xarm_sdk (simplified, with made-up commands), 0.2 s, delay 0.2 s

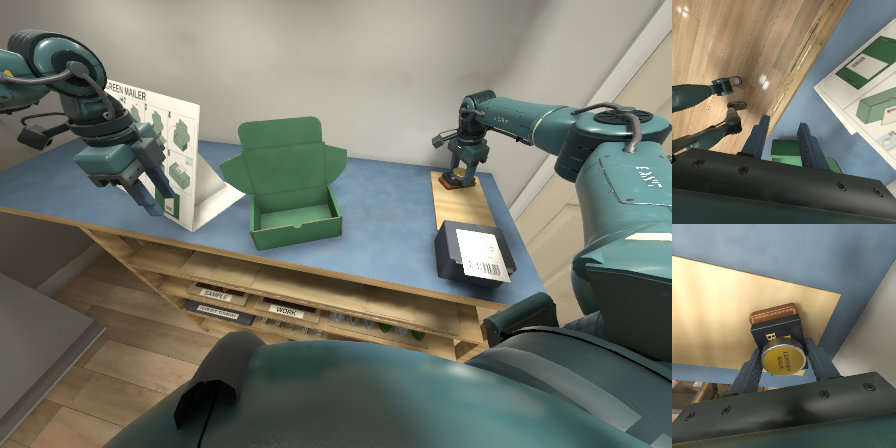R 512 -609 34, -3 -20 -98, 99 -17 0, 56. L 521 152 163, 1 0 -100, 95 -31 1, 39. Base. Head -22 46. Camera 104 -30 431, 65 -26 -72, -37 -93 0
right.set_servo_cartesian([511.8, -609.1, 34.5, 179.9, 11.8, 80.3])
right.set_gripper_position(436)
left.set_servo_cartesian([521.0, 151.9, 163.5, 179.2, -0.2, 71.7])
left.set_gripper_position(300)
base.move(0.0, 0.0, 0.0)
head.move(-21.8, 45.9)

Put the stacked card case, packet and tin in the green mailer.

right.set_servo_cartesian([511.8, -608.7, 34.3, 179.9, 11.7, 80.1])
right.set_gripper_position(589)
left.set_servo_cartesian([520.9, 152.0, 163.5, 179.2, -0.2, 71.7])
base.move(-0.1, 0.0, 0.0)
head.move(-21.6, 45.8)
